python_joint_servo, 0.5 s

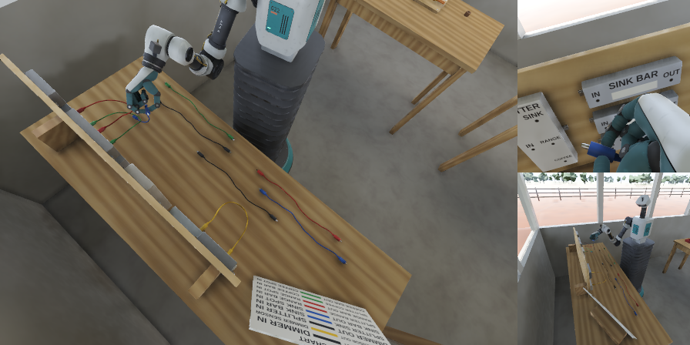R joints 19 11 127 10 -88 67, 526 -235 317, 50 55 -67, 74 -68 0, 2, tips 18 34 106, 19 58 108, 7 45 63, -10 42 57, -22 42 51. Torso joints 427. Base. Camera 826 226 1009, -38 -8 -92, -44 89 11
arm.servo_j([0.334, 0.190, 2.221, 0.176, -1.541, 1.165])
arm.gripper.move(0.002)
arm.move_thumb(0.018, 0.034, 0.106)
arm.move_index(0.019, 0.058, 0.108)
arm.move_middle(0.007, 0.045, 0.063)
arm.move_ring(-0.010, 0.042, 0.057)
arm.move_little(-0.022, 0.042, 0.051)
torso.move(0.427)
base.move(0.000, 0.000, 0.000)

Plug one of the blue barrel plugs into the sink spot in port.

arm.servo_j([0.523, 0.321, 2.294, 0.197, -1.697, 1.421])
arm.gripper.move(0.000)
arm.move_thumb(0.018, 0.037, 0.105)
arm.move_index(0.019, 0.053, 0.106)
arm.move_little(-0.021, 0.041, 0.051)
